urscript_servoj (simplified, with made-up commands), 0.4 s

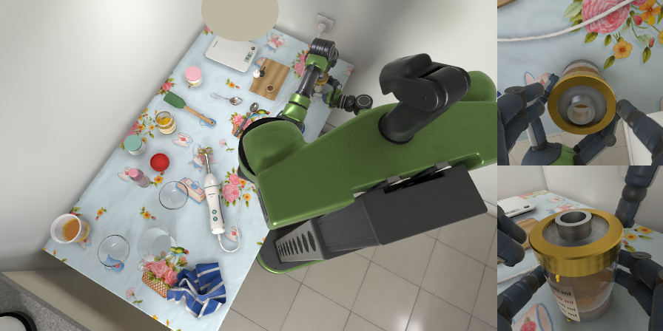R joints 21 -15 100 76 -72 13, 536 -216 52, 93 16 -34, 17 -98 0, 64, tips 0 -40 145, 12 41 146, -12 40 146. L joints -40 32 74 17 -70 154, 545 -213 103, -1 1 -100, 41 -91 -1, 76, tips 0 47 145, 12 -46 147, -12 -46 147. Torso joints 584. Base. Camera -118 350 1264, 28 -11 -95, -28 -96 3
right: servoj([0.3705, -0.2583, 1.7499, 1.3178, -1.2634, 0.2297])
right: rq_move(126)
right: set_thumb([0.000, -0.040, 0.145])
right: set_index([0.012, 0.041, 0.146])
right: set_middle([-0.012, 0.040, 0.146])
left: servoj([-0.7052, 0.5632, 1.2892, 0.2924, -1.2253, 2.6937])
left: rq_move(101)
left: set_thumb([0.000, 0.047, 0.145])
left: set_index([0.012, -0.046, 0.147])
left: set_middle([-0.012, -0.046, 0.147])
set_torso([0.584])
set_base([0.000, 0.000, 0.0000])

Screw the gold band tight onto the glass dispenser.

right: servoj([0.3707, -0.2563, 1.7469, 1.3191, -1.2636, 0.2309])
right: rq_move(155)
right: set_thumb([0.000, -0.001, 0.132])
right: set_index([0.012, 0.009, 0.139])
right: set_middle([-0.012, 0.009, 0.139])
left: servoj([-0.7278, 0.5445, 1.3183, 0.1554, -1.1765, 2.9142])
left: rq_move(100)
left: set_thumb([0.000, 0.048, 0.146])
left: set_middle([-0.012, -0.045, 0.147])
